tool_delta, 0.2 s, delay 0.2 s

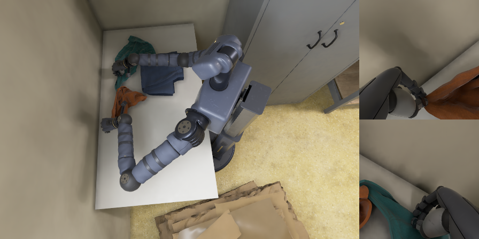R -443 1197 752, -21 98 2, -97 -21 10, 1, tips 17 38 124, 21 56 125, 5 53 124, -12 49 121, -27 53 109. L -438 1142 369, -18 98 6, 98 18 -3, 0, tips 19 -38 124, 21 -52 126, 8 -52 126, -12 -47 122, -28 -49 109. Base. Camera 2025, -2 94 33, 100 2 0

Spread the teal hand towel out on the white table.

R499502491506501500503t498499500i500500500m500502501r500502500l500501500 L513498504500499500500t503457474i497527486m497514492r500500500l500499500 B500500500
